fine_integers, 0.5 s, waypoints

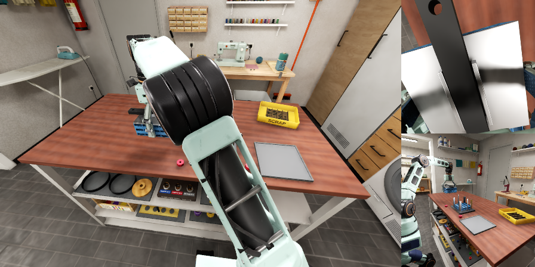R 475 370 154, 0 0 -100, 100 -2 0, 128. Base. Head 6 40. Camera 5 145 520, 76 8 -64, 11 -99 0
47493,37003,15410,-22381,-21997,-38,12832,0,0,0,1061,6987

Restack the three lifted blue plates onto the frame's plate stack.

50922,18164,16420,-22379,-22010,20,11897,-4,0,0,1036,6980
